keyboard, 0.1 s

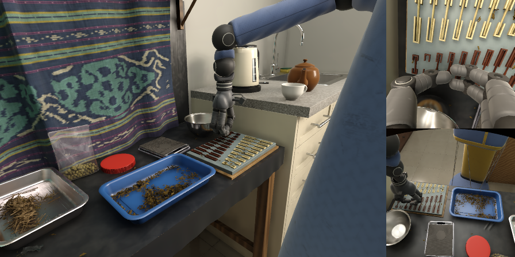R 115 327 846, 2 100 2, -59 3 -80, 0, tips 0 -10 159, 15 8 161, -15 8 161. Base. Camera 385, -1 34 94, 100 4 0

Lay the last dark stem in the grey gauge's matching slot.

> d6 f1 w9 e2
